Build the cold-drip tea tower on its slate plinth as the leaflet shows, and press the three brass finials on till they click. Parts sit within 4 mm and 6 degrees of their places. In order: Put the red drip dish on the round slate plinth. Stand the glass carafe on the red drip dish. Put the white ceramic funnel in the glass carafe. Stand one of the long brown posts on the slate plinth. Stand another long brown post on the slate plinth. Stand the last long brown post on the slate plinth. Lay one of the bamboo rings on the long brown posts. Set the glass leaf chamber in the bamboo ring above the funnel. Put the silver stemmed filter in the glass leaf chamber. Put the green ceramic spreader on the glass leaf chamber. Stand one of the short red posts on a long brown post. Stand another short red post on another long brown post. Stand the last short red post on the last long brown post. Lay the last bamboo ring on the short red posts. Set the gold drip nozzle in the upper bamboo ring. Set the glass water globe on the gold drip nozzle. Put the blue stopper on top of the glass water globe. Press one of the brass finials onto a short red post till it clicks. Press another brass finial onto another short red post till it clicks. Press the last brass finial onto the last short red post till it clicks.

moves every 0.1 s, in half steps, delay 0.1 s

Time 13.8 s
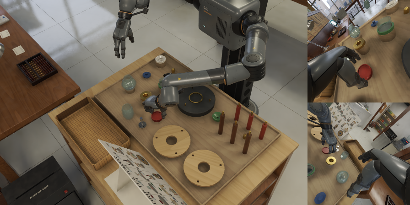C548 R444725536500600500459500409096t517487622i529606623m506607625r487540567e464689648 L475780480499600502578502437070t517497624i527410625m506410624r487460567e577711476

hold
L502512500
L504526498
L504530498e496508500
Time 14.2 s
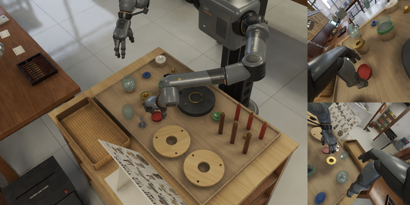C548 R444725536500600500459500409096t517487622i529606623m506607625r487540567e464689648 L475781480499600502578502437070t517497624i527410625m506410624r487460567e577711476

L500524500500500502500e496504500
L500514500
hold
hold
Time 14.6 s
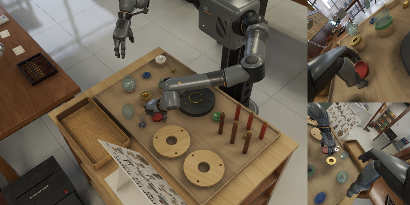C548 R444725536500600500459500409096t517487622i529606623m506607625r487540567e464688648 L475786480498600502578502437070t517497624i527410625m506410624r487460567e576713476

hold
L500502500
L502502500498498500500
L502502500
hold
